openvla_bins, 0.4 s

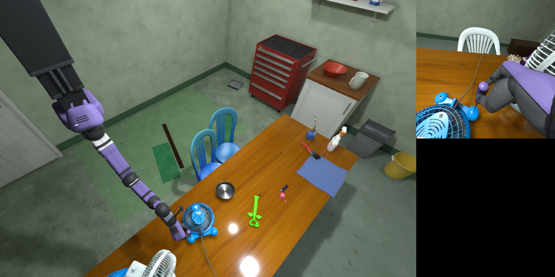R -119 555 1156, 39 45 80, 30 76 -57, 1, tips 19 31 121, 16 63 122, 7 32 70, -8 28 65, -17 31 56. Base. Camera 2238, 0 -65 -76

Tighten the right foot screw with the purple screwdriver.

128 128 129 126 93 81 0 128 128 128 128 128 128 128 128 128 128 128 128 128 128 128 128 128 128
